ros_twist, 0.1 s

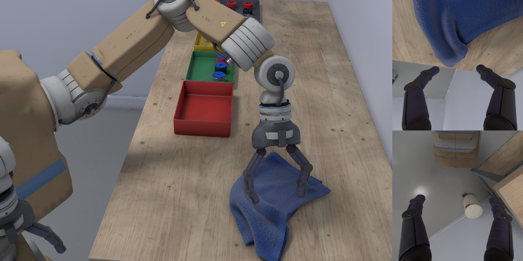R 283 22 967, 0 0 -100, 0 100 0, 126, tips 0 -74 146, 0 74 147. L 453 476 994, 35 -20 -92, 48 88 0, 75, tips 0 46 146, 0 -45 147. Camera 851 -51 1603, -63 51 -58, 63 78 0

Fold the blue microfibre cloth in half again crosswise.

right_twist: {linear: {x: 0.000, y: 0.000, z: 0.000}, angular: {x: 0.00, y: 0.00, z: 0.00}}
right_gripper: {position: 0.126}
right_thumb: {thumb_x: 0.000, thumb_y: 0.000, thumb_z: 0.000}
right_index: {index_x: 0.000, index_y: 0.000, index_z: 0.000}
left_twist: {linear: {x: -0.011, y: -0.017, z: 0.005}, angular: {x: -0.07, y: 0.06, z: 0.35}}
left_gripper: {position: 0.068}
left_thumb: {thumb_x: 0.000, thumb_y: -0.053, thumb_z: 0.000}
left_index: {index_x: 0.000, index_y: 0.053, index_z: 0.000}
